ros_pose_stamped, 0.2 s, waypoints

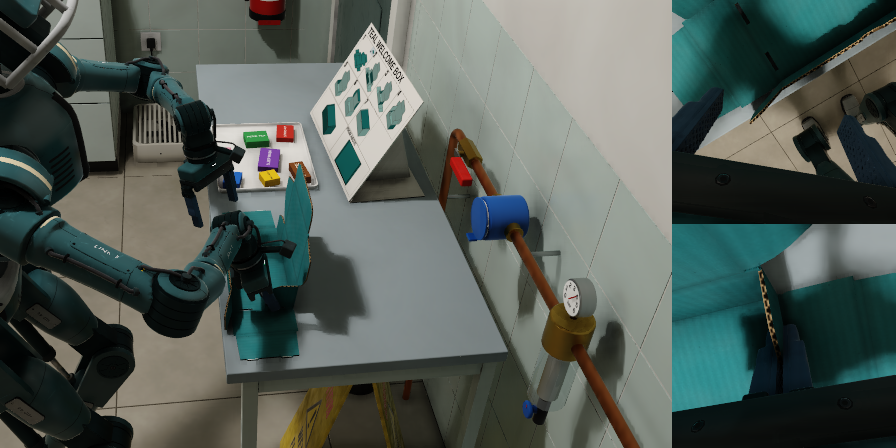R 500 -95 798, 40 0 -92, 0 -100 0, 2. L 397 112 887, 19 -14 -97, -69 -72 -4, 101. Base. Camera 331 -1325 1948, 18 78 -60, 98 -17 7
right_pose: {position: {x: 0.4998, y: -0.0946, z: 0.7979}, orientation: {x: 0.979, y: 0.002, z: 0.205, w: 0.002}}
right_gripper: {position: 0.0021}
left_pose: {position: {x: 0.3974, y: 0.1117, z: 0.8866}, orientation: {x: 0.920, y: -0.373, z: 0.116, w: 0.027}}
left_gripper: {position: 0.1012}
base: {forward: 0.0000, left: 0.0000, turn_left: 0.000}

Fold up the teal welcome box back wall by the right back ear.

right_pose: {position: {x: 0.4993, y: -0.0953, z: 0.7835}, orientation: {x: 0.982, y: 0.004, z: 0.186, w: 0.003}}
right_gripper: {position: 0.0000}
left_pose: {position: {x: 0.4003, y: 0.1385, z: 0.8854}, orientation: {x: 0.864, y: -0.482, z: 0.139, w: 0.039}}
left_gripper: {position: 0.1100}
base: {forward: 0.0000, left: 0.0001, turn_left: 0.001}
